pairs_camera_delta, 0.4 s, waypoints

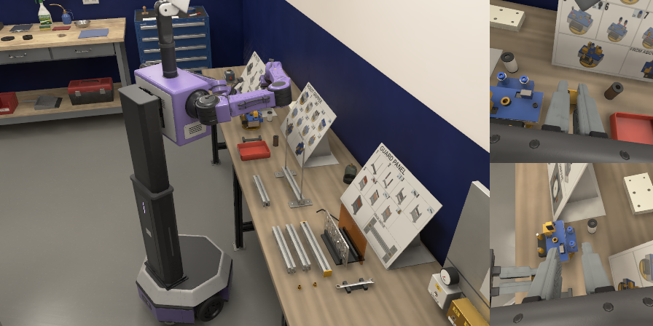R 111 -387 2200, -13 25 96, 98 -12 16, 28. L 40 -301 2229, 82 39 42, 18 53 -83, 12. Base. Camera 1138, -2 -84 -54

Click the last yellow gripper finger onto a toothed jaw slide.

R: position x=+0 y=+0 z=+0 | L: position x=+3 y=-32 z=+83 rotation rx=+0.3 ry=-1.2 rz=-0.8 grip=-12 | base forward=+0 left=+0 turn_left=+0.0
